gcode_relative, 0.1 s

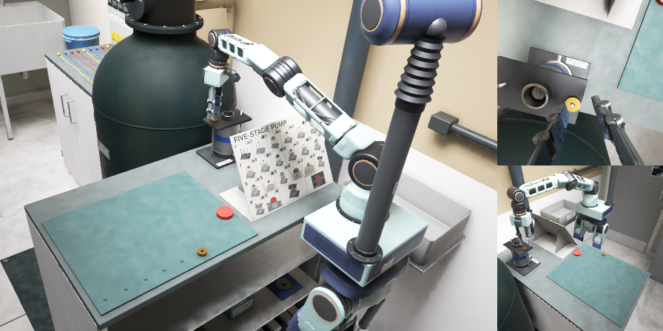R 731 3 231, 7 1 -100, -51 86 -3, 42. Base. Camera -464 911 974, 61 -57 -55, -64 -76 8

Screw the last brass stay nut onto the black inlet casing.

G91 G1 X-11.0 Y10.5 Z-1.2 A-0.1 B0.7 C3.7 S42.3
